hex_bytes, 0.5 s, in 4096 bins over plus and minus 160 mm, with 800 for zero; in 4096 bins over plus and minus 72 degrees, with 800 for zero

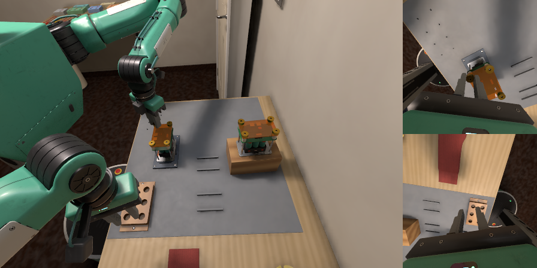R -192 418 138, 1 100 0, -94 1 -35, 28. L -196 474 479, 1 100 0, 80 0 -60, 19. Base. Camera 592, -5 75 66, 100 7 0

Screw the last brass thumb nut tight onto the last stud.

800800800800800800BF88047FE8037FF80AE99FFF800800800
